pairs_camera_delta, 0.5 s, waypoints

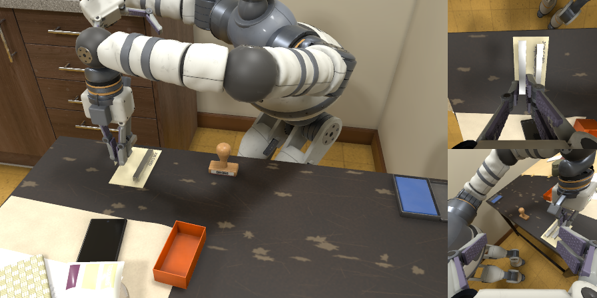R -191 -221 854, 63 77 -10, -77 60 -24, 120. L -218 6 815, 0 78 63, 98 13 -15, 12. Camera 576, 0 -78 -63

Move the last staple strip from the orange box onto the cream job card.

R: position x=+0 y=+0 z=+0 | L: position x=+0 y=+27 z=+21 rotation rx=+0.0 ry=-0.1 rz=+0.0 grip=-3
